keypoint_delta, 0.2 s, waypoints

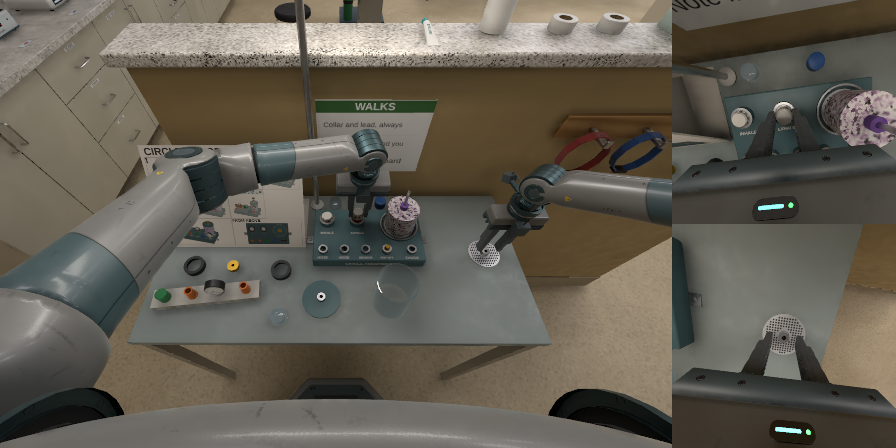R 439 706 413, 0 100 0, 100 0 0, 42. L 63 656 499, -1 99 14, 100 1 0, 31. Base. Head 0 55. Camera 749, 0 82 57, 100 0 0

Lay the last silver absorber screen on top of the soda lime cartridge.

R500510499511501500489501500 L499505493495498515504498515 B500500500
